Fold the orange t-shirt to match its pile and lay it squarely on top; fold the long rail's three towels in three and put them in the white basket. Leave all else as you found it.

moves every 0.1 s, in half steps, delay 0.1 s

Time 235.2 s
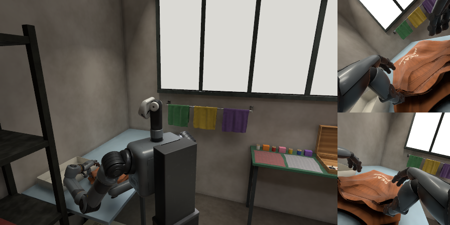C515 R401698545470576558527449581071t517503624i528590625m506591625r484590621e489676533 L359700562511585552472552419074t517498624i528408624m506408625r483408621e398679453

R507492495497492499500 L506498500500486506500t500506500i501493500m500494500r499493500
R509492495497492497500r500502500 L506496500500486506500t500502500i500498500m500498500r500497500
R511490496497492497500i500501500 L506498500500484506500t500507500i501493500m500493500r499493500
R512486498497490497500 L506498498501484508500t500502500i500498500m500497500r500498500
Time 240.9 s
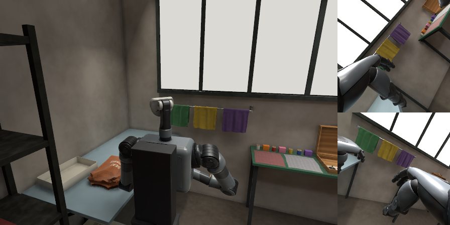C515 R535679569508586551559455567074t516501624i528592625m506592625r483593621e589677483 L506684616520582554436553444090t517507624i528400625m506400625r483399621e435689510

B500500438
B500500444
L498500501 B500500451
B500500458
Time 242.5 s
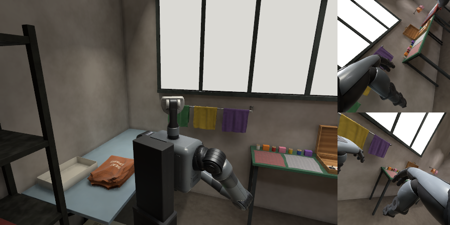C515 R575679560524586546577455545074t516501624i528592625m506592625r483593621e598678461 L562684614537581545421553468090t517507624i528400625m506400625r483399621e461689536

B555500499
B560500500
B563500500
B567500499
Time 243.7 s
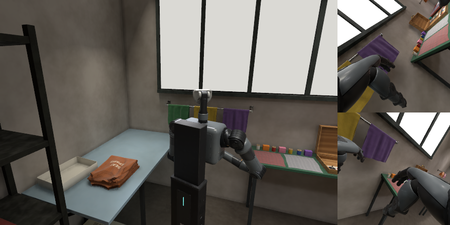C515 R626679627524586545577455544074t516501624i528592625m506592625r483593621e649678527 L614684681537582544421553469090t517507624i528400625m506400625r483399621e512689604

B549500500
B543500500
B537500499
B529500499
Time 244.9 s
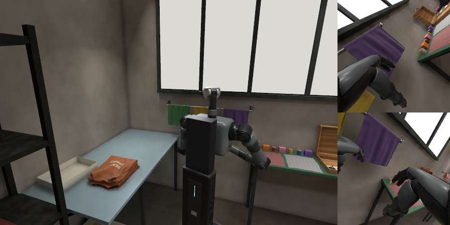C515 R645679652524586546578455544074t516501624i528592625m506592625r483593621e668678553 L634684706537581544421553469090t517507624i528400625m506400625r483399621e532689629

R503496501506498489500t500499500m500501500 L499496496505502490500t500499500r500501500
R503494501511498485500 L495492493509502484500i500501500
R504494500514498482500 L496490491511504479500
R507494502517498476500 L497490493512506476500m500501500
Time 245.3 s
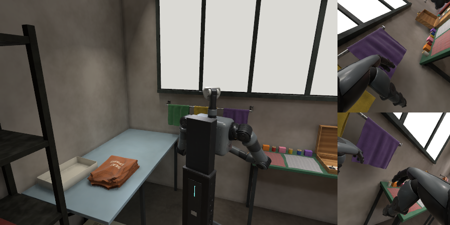C515 R646678652530581550574447542075t516501624i528592625m506593625r483593621e670677552 L634683706544577547425560472089t517506624i528400625m506400625r483400621e529689628

R508494503518498474500i500501500 L497490493512506476500m500501500r500501500
R508492505519498476500 L495490491513506473500e425468546
R508494503519496476500e522482500 L496488491513506472500e406436590
R508494503518496474500 L494494496512504474500t500499500i500501500m500501500e409404620
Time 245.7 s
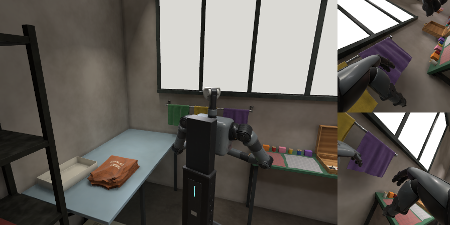C515 R649676653543567560561429535076t516500624i528593625m506593625r483593621e673674551 L634680704559562551437575482088t517506624i528401625m506401625r483401621e516685632

R510494505520498473500r500501500 L491498499512502476500t499500500i500499500m500501500r500501500e435398615
R510494505518498474500 L493492494513506473500t500496501i500502501m500501500
R510494505518498474500 L495490493513506473500t500499500i500501500
R510494503519496476500 L496488491513506473500t500496501i500503500m500501500
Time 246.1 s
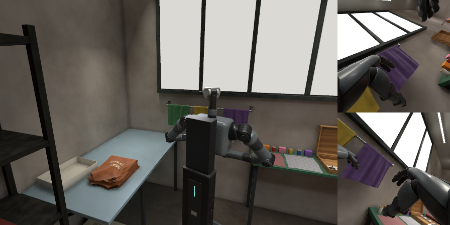C515 R651674655554548569544414525076t516500624i528593625m506593625r483593621e677671551 L633678703571544554452587491087t517505624i528401625m506402625r483402621e503667653

R510494503519496476500t500499500i500501500m500501500 L497490493513506473500t500501499i500500499r500501500
R510494505518498474500 L499490492514504475500t500499500i500499500m500501500
R511494506518498474500 L498492494514504475500t500494501i500503501m500503500
R510494505518498474500 L498492494513506473500t500501500i500501500m500501500
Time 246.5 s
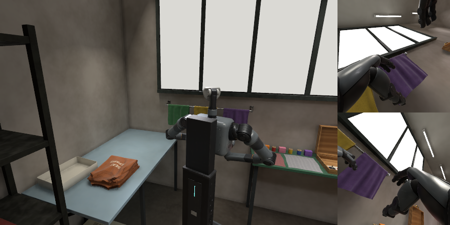C515 R653672656560526576526404513077t516500624i528594625m506593625r483593621e679669553 L632675701580523555471596502084t517503624i528403625m506402625r483402621e504664657

R510494505519498476500r500501500 L499490492513506473500i500499500r500501500
R510494505519496476500e510486520 L499490492513506473500t500500499i500499500m500501500
R511496506518496474500 L500492494512506474500t500501499m500499500e530506512
R513494506518498474500 L498492494512504476500t500499500i500502500m500501500e533506513
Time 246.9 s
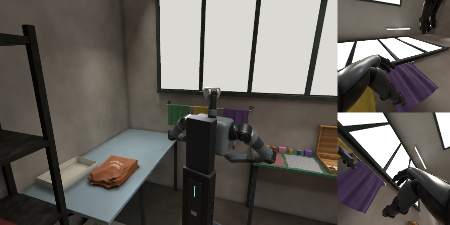C515 R655670657561503579506400499078t516499624i528594625m506594625r483594621e681666556 L632672699585500553492599513082t517502624i528403625m506404625r483403621e509667658

R511494506518498474500m500501500 L498490494514504475500t500494501i500505500m500503500r500501500e535506514
R510494505518498474500 L500492494513504473500t500501500i500500499m500501500e541504517
R513494506519496476500 L500490494513506473500i500499499e542502516
R514494508519496476500 L500490494513506473500t500503499e542508510
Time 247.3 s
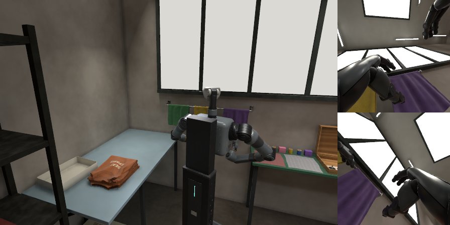C515 R658667658558480579486402485078t516499624i528594625m506594625r483594621e682664560 L631669697585478549512597523076t517499624i528407625m506406625r483404621e517668662

R511492506518498474500t501499500i500501500r500501500e497498514 L502492493512504476500e545510504
R510494505517498476500e491506505 L500492496510504477500e542502510
R510496505514498480500e491508505 L500492496511504479500i500501500e543494518
R510496505511498483500e495504508 L500492496509504484500e537490518
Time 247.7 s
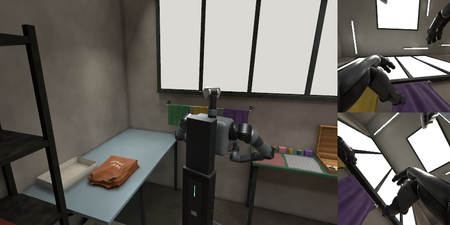C515 R660665659550458576468410471079t517499624i528594625m506595625r483595621e681663564 L631667696580458542531590531080t517501624i528405624m506405625r483404621e527669664

R508496503508500488500 L501494497506502489500e527490513
R503498501504500494500 L499496498503500492500
hold
hold
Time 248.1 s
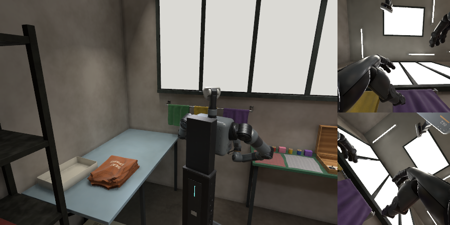C515 R661664660545449573460415466080t517498624i528595625m506595625r483595621e680664565 L631665695576448538540585535080t517501624i528405624m506405625r483404621e533667666

hold
L501502502
R500508500e501510502 L501510502e499508503
R500524500e501524502 L500524500e499522503
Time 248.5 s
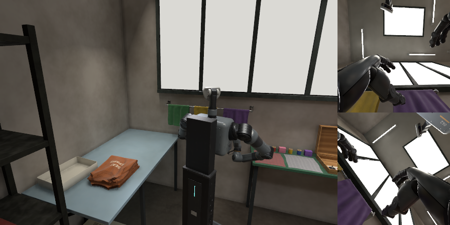C515 R661664660545449573460415466080t517498624i528595625m506595625r483595621e681664565 L631665695576448538540585535080t517501624i528405624m506405625r483404621e533667666

R500538500e498538501 L500538500e500536500
R500548500e494544502 L500548500e504542499
R500550500e494546502 L500550500e504544499
R500544500e498544501 L500544500e500542500
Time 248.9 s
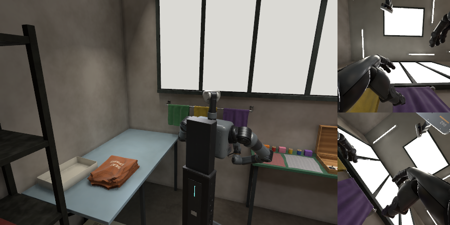C515 R661672660545449573460415466080t517498624i528595625m506595625r483595621e680671565 L631674695576448538540585535080t517501623i528405624m506405625r483404621e533674666

R500540500e500542500 L500540500e498542501
R500540500e500542500 L500540500e498542501
R500532500e504538499 L500532500e494538502
R500516500e506522498 L500516500e493524503
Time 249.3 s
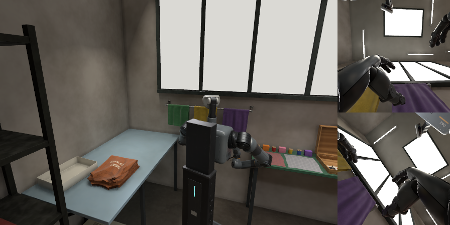C515 R661683660545449573460415466080t517498624i528595625m506595625r483595621e680683565 L631684695576448538540585535080t517502623i528405624m506405625r483404621e533686666

hold
hold
hold
hold
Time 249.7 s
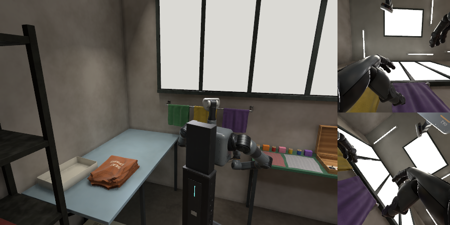C515 R661684660545449573460415466080t517498624i528595625m506595625r483595621e681684565 L631685695576448538540585535080t517502623i528405624m506405625r483404621e533687667

hold
B502500505
B507500517
B513500534
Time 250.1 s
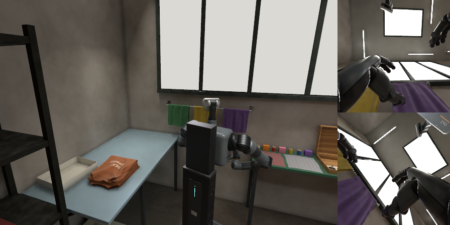C515 R661684661545449574460415465080t517498624i528595625m506595625r483595621e681684566 L630685696576448539540585535080t517502623i528405624m506405625r483404621e533687667

R500502504 L498502505 B519501549
R498502505 B524501560
B527502566
B528502568
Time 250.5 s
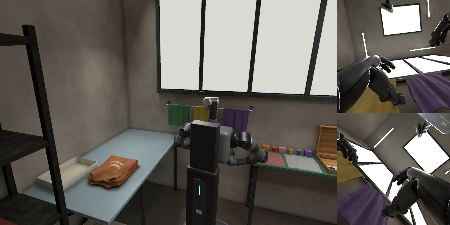C515 R649684682533449580466415460080t517498624i528595625m506595625r483595621e684684587 L613685711569448550534585541080t517502623i528405624m506405625r483404621e523687667

B528502569
R498500501 B527502565
B525501559
B520501548
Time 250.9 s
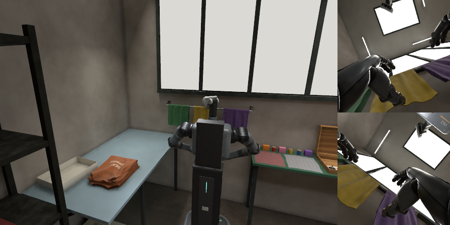C515 R629684706515449585475415454080t517498624i528595625m506595625r483595621e683684621 L588685727557448564525585547080t517502623i528405624m506405625r483404621e509687665

R503498497 B514501536
B508500521
hold
R503500497 L506498498
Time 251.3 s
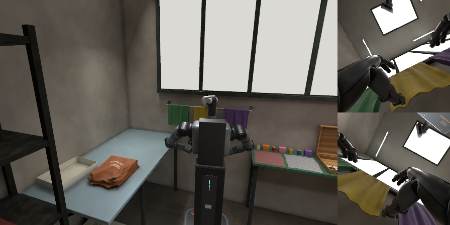C515 R619684715507449586480415451080t517498624i528595625m506595625r483595621e679684639 L576685733551448569520585549080t517502623i528405624m506405625r483404621e501687663

hold
L500500500
hold
hold
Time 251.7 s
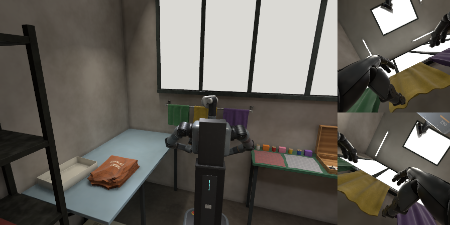C515 R620684715508449586480415452080t517498624i528595625m506595625r483595621e679684639 L577685733551448569520585549080t517502623i528405624m506405625r483404621e502687663

hold
R499498509499498498500 L498498507499496498500
R498498518499494498500 L495498515499494496500
R497498527499492498500 L493496522499492496500
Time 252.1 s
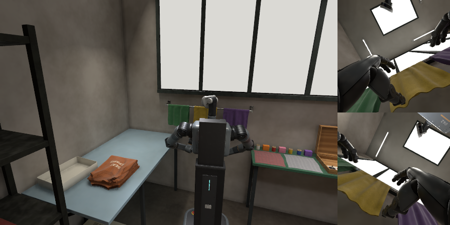C515 R619684716506449586479415451080t517498624i528595625m506595625r483595621e679683639 L576685734549448570520585549080t517502623i528405624m506405625r483404621e502687663

R497496531499490496500 L493496526498488494500
R497494536498488494500 L492496531497486493500
R497496537498486494500 L492494531497484493500
R497496537498486494500 L494494530497484493500
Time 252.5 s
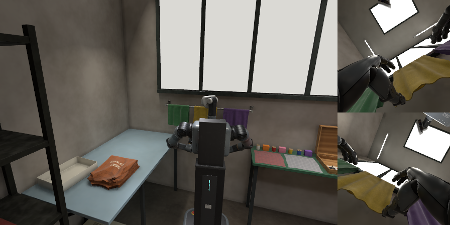C515 R618683723497450587481415451080t517498624i528595625m506595625r483595621e678681642 L574684740540447575520584550080t517502623i528405624m506405625r483404621e506688664

R498496535498488494500 L496496529497484493500
R501496532498488494500 L500494528497484493500
R505494530498488494500 L504494526495484493500
R510494532498490494500 L507494529496488495500
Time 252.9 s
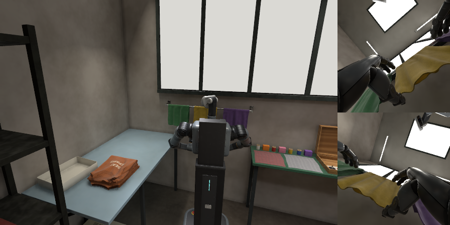C515 R618682731487451586482415450080t517498624i528595625m506595625r483595621e676679647 L573683747528447580518584550080t517502623i528405624m506405625r483404621e511689666

R512494536499494496500 L510494532499494498500
R512496536 L513494534
R511494534 L513496534
R511494528 L511494528
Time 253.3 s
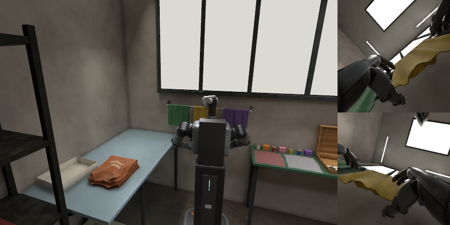C515 R620681739482452586482415450080t517498624i528595625m506595625r483595621e674677650 L575682754524447581517585551080t517502623i528405624m506405625r483404621e518688669

R507498519498500501500 L508496521
R504498509 L504498511
hold
hold
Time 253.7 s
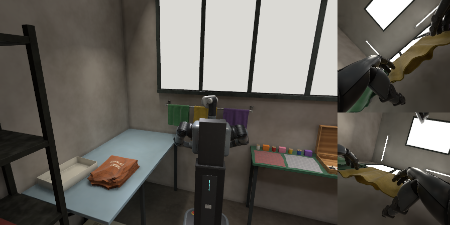C515 R622681743482453586483415450080t517498624i528595625m506595625r483595621e671676652 L577681758524447581517585550080t517502623i528405624m506405625r483404621e524687672

hold
R501492502 L500490500
R501482502 L501482502
R501478502 L499478503
R501480502 L499480503
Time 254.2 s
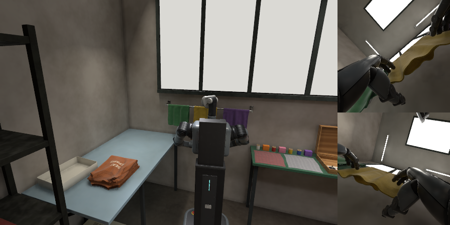C515 R622679743482453587483415450080t517498624i528595625m506595625r483595621e673675652 L577679758524447581517585550080t517502623i528405624m506405625r483404621e522686672

R500488500 L500488500
hold
hold
R500500500t500502500i500499500m500497500r500497500 Lt500497500i500504500m500503500r500502500
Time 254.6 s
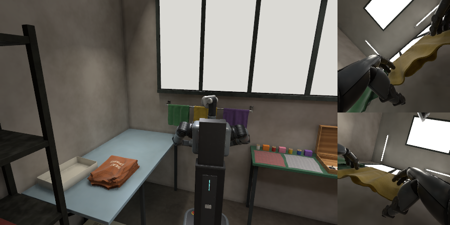C515 R622676743482453586483415450080t517498624i528595625m506595625r483595621e674674652 L577677759524447581517585550080t517502623i528405624m506405625r483404621e520686672

Rt500505500i500496500m500495500r500495500 Lt500495500i499506500m500505500r500504500
Lt500495500m500505500r500504500
Rt500504500i500497500r500497500 Lt500496500m500501500r501508500
Ri500500499r500495500 Lt500490501i500506501m500503500r501509500
Rt500508500i500496500m500497500r500495500 Lt500499500i500500501m500501500r500501500
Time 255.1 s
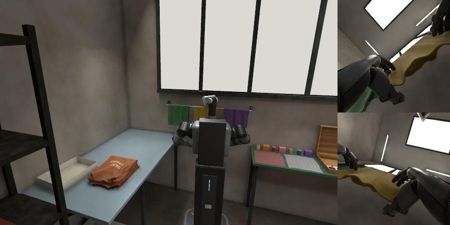C515 R622676743482453586483415450071t517503624i528591625m506590625r484590621e674674652 L577677759524447581517585550070t517496624i527411624m506410625r483409621e520686672

Rt500503500r500497500 Lt500499500i500503500m500503500r500501500
Rt500504500i499494500m500495500r500497500 Lt500498500i500503500m500505500r500502500
Rt500502500m500496500 Lt500497500i500503500
Ri500499500m500499500r500496500 Lt500498500i500500499m500501500r500505500
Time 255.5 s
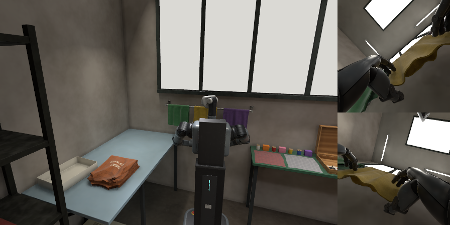C515 R622676743482453586483415450062t517508624i527587625m506587625r484586621e674674652 L577677759524447581517585550063t517493624i527415625m506412625r484413621e520686672

Rt500510500i500496500m500498500r500496500 Lt500492500i500504500m500502500r500505500
Rt500501500i500498500m500499500r500497500 Lt500499500i500501500m500501500r500502500
Rt500506500i500494500m500497500r500496500 Lt500493499i500504500m500504499r500504500
Rt499501500i500497500m500496500 Lt500500499m500502500r500502500
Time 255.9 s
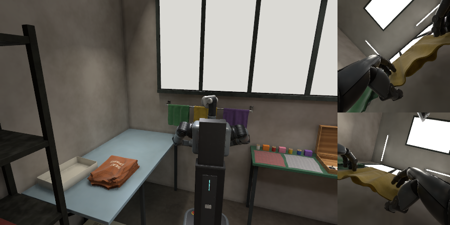C515 R622676743482453586483415450053t517514624i527583625m506584625r484581621e674674652 L577677759524447581517585550054t517487624i527418625m506416625r484419621e520686672

Ri500496500m500495500r500497500 Lt500497500i500504500m500505500r500503500
Rt500503500m500498500r500496500 Li500502500m500501500r500503500
Rt501511498i499493499m500497499r500496500 Lt500490500i500505500m500503500r500503500
Rt501519497i499489499m500495499r500496500 Lt500499500i500501500m500501500r500501500
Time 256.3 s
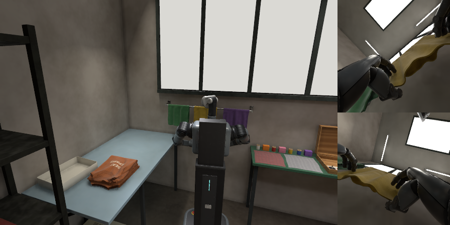C515 R622676743482453586483415450047t517515624i526579625m506580625r485578621e674674652 L577677759524447581517585550048t517485624i526421625m506420624r485422621e520686672

Rt501515497m500495499r500496500 Lt500493499i500505500m500503500r500504500
Rt500506499m500495500r500495500 Lt501488498i499508499m500506500r500505500
Rt500503500i500496500m500495500r501494500
Rt500500501r501494500 Lt501485497i499510498m500507499r500505500
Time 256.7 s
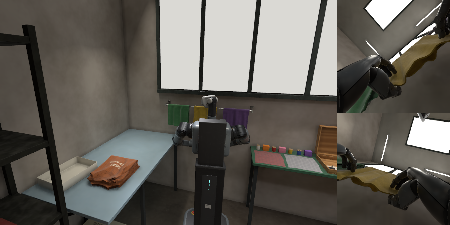C515 R622676743482453586483415450023t518532621i525568624m506575624r485573621e674674652 L577677759524447581517585550036t517477623i526426624m506423624r485426621e520686672

Rt500502500i500497500m500496500 Lt501487497i499509499m500507499r500505500
Rt501509498i500494499m500495500r500496500 Li499508499m500507499r500505500
Rt501512496i499492498m500494499r500497500 Lt500493498i500506499m500506499r500505500
Rt501511497i499493498m500495499r500497500 Lt500495499i500505499m500505500r500505500
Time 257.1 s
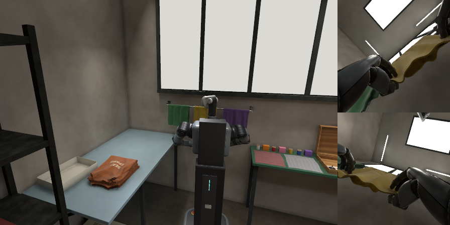C515 R622676743482453586483415450016t518534621i525564624m506569624r486567621e674674652 L577677759524447581517585550009t519461620i525438623m506431623r486432621e520686672

Rt500507498i500495499m500495499r500496500 Lt500495499i500505499m500504500r500505500
Rt500504499i500496499 Lm500504500r500504500
Rt500504499m500497500r500497500 Lt500495499i500505499m500504499r500504500
Rt500505499i500495499m500497500r500497500 Lt500494498i499506498m500504499r500504500
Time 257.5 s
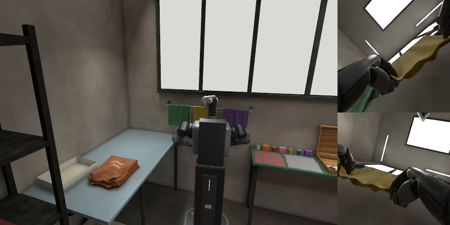C515 R622676743482453586483415450001t518543619i525559623m506563623r486562621e674674652 L577677759524447581517585550002t518457619i525441623m506437623r486438621e520686672

Ri500494499
Rt500506499m500498500r500498500 Lt500494498i499507498
Rt501507498i499493498m500497500r500497500 Lm500502500r500501500
Ri499492498 Lt500493498i499508498r500501500
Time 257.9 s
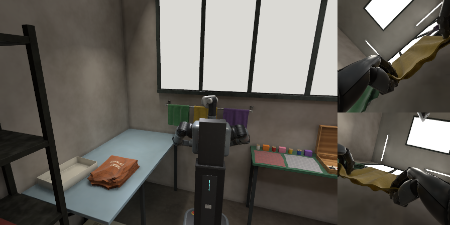C515 R622676743482453586483415450000t518544620i525558623m506560623r486559621e674674652 L577677759524447581517585550000t518457620i525441623m506440623r486441621e520686672

Rt501508497m500497499r500497500 Lm500503500r500502500
Ri499491497m500497499 Lt501492497
Rt501509497i499491497r500498500 Li499509497m500503499r500502500
Lt501491497m500503499
R499500498m500497499 L499498498
R496498489496500501500t501509496i499490497r500499500 L495498491494498500500i499509497m500503499
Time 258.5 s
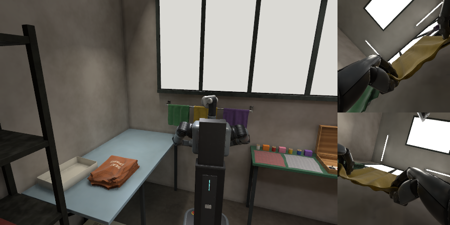C515 R622676743482453586483415450000t518544621i525558624m506558623r487555621e674674652 L577676758524447581517585550000t518457621i525441624m506441623r487444621e520686672

R493496477491500504500t501510496 L490496480488498502500t501490496i499510497r500501500
R488490464485500506500 L487490466485500506500
R488482457481500507500m500497499 L484484459483500506500m500503499
R487476454479500506500i499490496r500499500 L483476455479500506500m500504499
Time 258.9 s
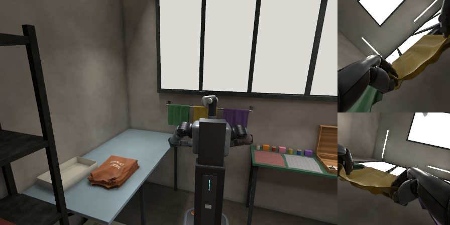C515 R620675738484460590485410458000t518544621i524558624m506558623r487554621e680673648 L575675754524456586514590542000t518457621i525442624m506441623r487445621e510687668

R487468454477500507500 L483470455477500507500r500501500
R489464459476500509500m500497499 L486466458478500509500i499510497
R491462465476498509500 L490462463476500509500t501489496
R496460472476498509500 L495460470475500507500e449486462
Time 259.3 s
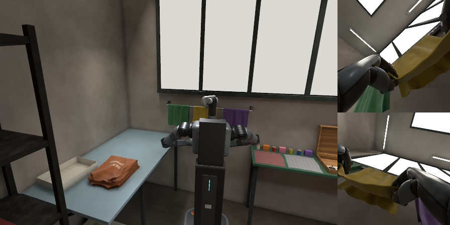C515 R617668728486477596491403476000t518544621i524557624m506558623r487554621e690670640 L571669745526474593508597524000t518457621i524442624m506442624r487446621e493685658

R501456476478498509500e532472477 L498456473475498507500t501488495i499511496r500501500
R505448479478498509500m500497499e533466479 L501448476475498507500m500504499
R505440481476498509500 L504440477477498507500
R505434481476498509500 L504434477478498509500
